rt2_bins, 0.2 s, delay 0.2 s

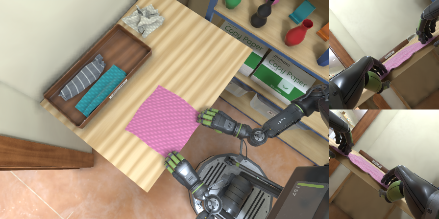R 432 -116 0, 69 16 -71, 69 16 71, 20, tips 15 31 123, 21 65 125, 4 67 125, -12 63 121, -27 66 109. L 437 70 0, 67 -15 -72, -71 16 -69, 24, tips 15 -29 124, 21 -67 125, 4 -68 125, -13 -65 122, -28 -67 109. Base. Camera 454 135 933, 14 -21 -97, -80 -60 1

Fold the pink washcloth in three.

0 127 128 128 130 120 128 217 128 128 129 128 126 128 128 125 128 128 128 128 128 128 128 127 128 128 127 123 128 219 128 125 127 128 129 128 128 128 128 128 130 128 128 129 128 128 128 128
